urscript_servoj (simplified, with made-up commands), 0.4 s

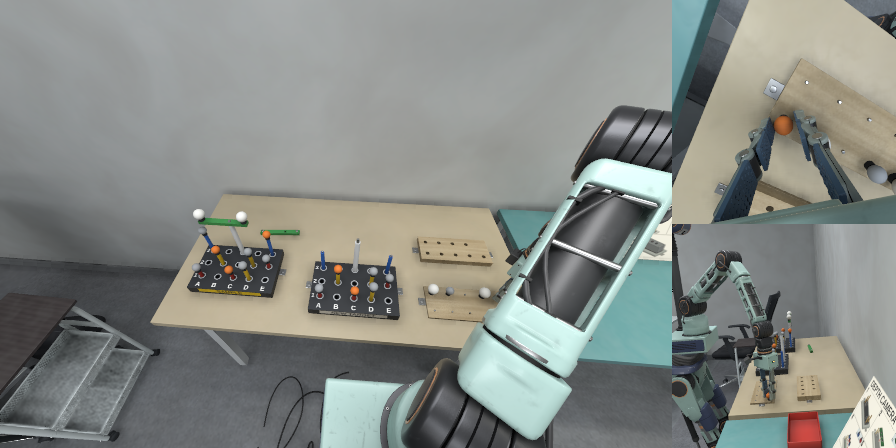R joints 36 51 -9 99 13 32 -96, 404 -343 37, -1 0 -100, -70 72 0, 31. Torso joints 422. Base. Camera -1 140 757, 67 5 -74, 7 -100 0
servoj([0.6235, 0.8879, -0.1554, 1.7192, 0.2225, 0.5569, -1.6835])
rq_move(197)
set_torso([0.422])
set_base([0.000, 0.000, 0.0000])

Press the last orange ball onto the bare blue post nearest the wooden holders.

rq_move(255)
set_base([0.000, 0.000, -0.0001])
